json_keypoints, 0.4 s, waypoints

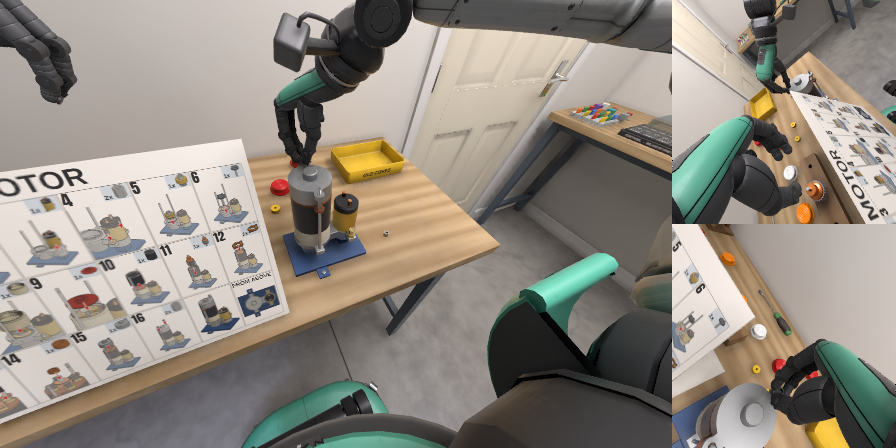R 466 -123 216, 0 -1 -100, 88 48 -1, 0, tips 16 38 124, 24 54 125, 6 52 126, -10 41 57, -22 41 52. L 495 163 327, 1 0 -100, -1 100 0, 36, tips 15 -21 124, 24 -73 125, 6 -72 125, -10 -40 66, -22 -39 59. Base. Camera 136 -33 422, 60 -30 -74, -39 -92 5
{"right": {"points": [466.2, -121.9, 335.6, 457.2, -127.9, 215.7, 474.7, -118.2, 215.6], "thumb": [16.2, 38.2, 124.4], "index": [24.2, 53.9, 125.1], "middle": [6.2, 52.3, 125.8], "ring": [-9.6, 40.8, 57.1], "little": [-21.5, 40.7, 51.8]}, "left": {"points": [494.4, 162.0, 447.1, 494.9, 190.8, 327.2, 495.6, 134.4, 326.9], "thumb": [15.2, -21.1, 124.0], "index": [23.8, -72.6, 125.1], "middle": [5.8, -72.3, 125.3], "ring": [-9.9, -39.7, 65.7], "little": [-21.7, -38.6, 59.5]}, "base": [0.0, 0.0, 0.000]}

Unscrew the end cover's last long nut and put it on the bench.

{"right": {"points": [469.2, -124.5, 335.6, 467.2, -135.2, 215.7, 471.5, -115.5, 215.6], "thumb": [13.7, 48.1, 121.2], "index": [22.5, 49.1, 123.2], "middle": [6.0, 46.7, 123.4], "ring": [-10.2, 43.5, 55.4], "little": [-21.4, 41.5, 51.0]}, "left": {"points": [494.4, 162.5, 446.7, 494.9, 191.5, 326.9, 495.6, 134.7, 326.6], "thumb": [15.2, -20.5, 124.4], "index": [23.8, -72.1, 125.2], "middle": [5.8, -72.5, 125.4], "ring": [-10.0, -39.8, 65.9], "little": [-21.3, -38.8, 60.3]}, "base": [-0.1, -0.1, 0.000]}
